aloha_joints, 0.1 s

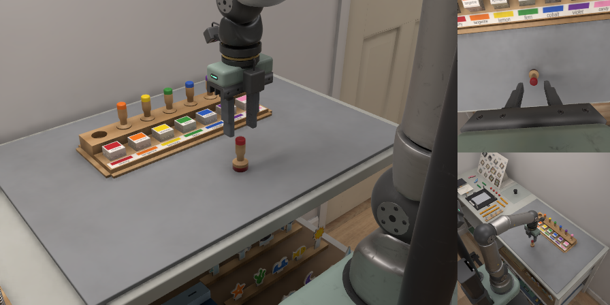R joints -2 -6 6 126 1 60 7, 365 45 963, 0 0 -100, 0 -100 0, 42. Torso joints 401. Camera -229 556 1371, 67 -54 -51, -64 -77 -1
[-0.028, -0.106, 0.100, 2.199, 0.015, 1.048, 0.123, 0.39, 0.401]

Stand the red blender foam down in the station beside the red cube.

[-0.029, -0.099, 0.101, 2.206, 0.014, 1.035, 0.124, 0.39, 0.401]
